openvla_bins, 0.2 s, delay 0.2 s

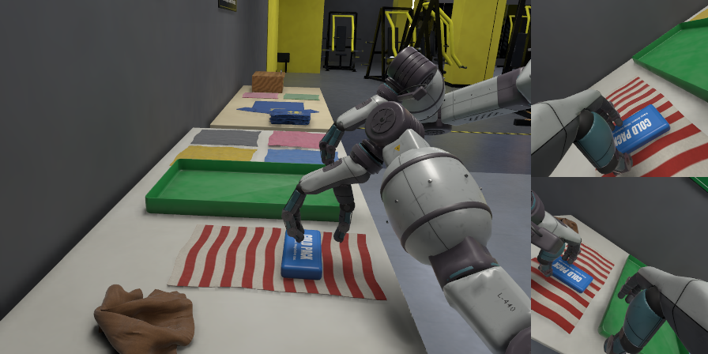R 209 -29 1088, -3 95 32, -100 -5 6, 82, tips 22 6 153, 30 109 155, 6 109 154. L 106 109 916, -6 94 32, 99 8 -6, 58, tips 21 -16 154, 30 -95 155, 6 -95 155. Base. Camera 465, 2 -95 -32

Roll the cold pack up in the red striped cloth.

127 138 123 128 128 128 107 128 133 128 128 123 128 128 122 128 136 130 119 129 128 127 87 128 129 127 128 131 128 128 130 127 128 128 128
